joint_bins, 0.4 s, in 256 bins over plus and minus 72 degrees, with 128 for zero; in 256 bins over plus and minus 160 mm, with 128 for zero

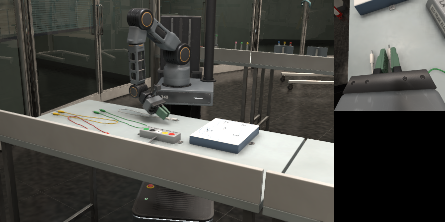R joints 38 47 136 83 59 -4, 352 -24 42, 42 75 -51, 87 -49 0, 11. Torso joints 544. Base. Camera 2110 188 598, -95 -11 -29, -12 99 1

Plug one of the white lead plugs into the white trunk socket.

105 96 114 89 104 192 0 128 128 128 128
